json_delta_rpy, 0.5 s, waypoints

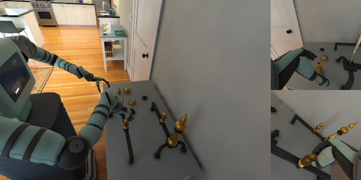R 521 -97 936, 0 0 -100, 95 -30 0, 17, tips 15 25 103, 18 52 105, 3 57 105. L 425 206 950, 32 -56 -77, -87 -50 0, 73, tips 13 3 105, 18 -82 106, 3 -82 106. Base. Camera 401 -538 1552, 27 72 -64, 95 -30 6

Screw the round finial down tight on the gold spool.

{"right": {"position": {"x": -1.2, "y": -2.9, "z": -2.7}, "rotation": {"roll": -0.6, "pitch": 0.2, "yaw": -18.9}, "grip": 0.00, "thumb": {"thumb_x": 1.4, "thumb_y": 11.2, "thumb_z": -2.8}, "index": {"index_x": -0.8, "index_y": -8.6, "index_z": -3.4}, "middle": {"middle_x": 0.1, "middle_y": -8.0, "middle_z": -3.0}}, "left": {"position": {"x": 0.2, "y": -0.9, "z": 0.2}, "rotation": {"roll": 0.1, "pitch": 0.0, "yaw": 0.0}, "thumb": {"thumb_x": 0.0, "thumb_y": 0.3, "thumb_z": 0.1}, "index": {"index_x": -0.1, "index_y": 0.1, "index_z": 0.0}, "middle": {"middle_x": 0.1, "middle_y": -0.2, "middle_z": 0.0}}}
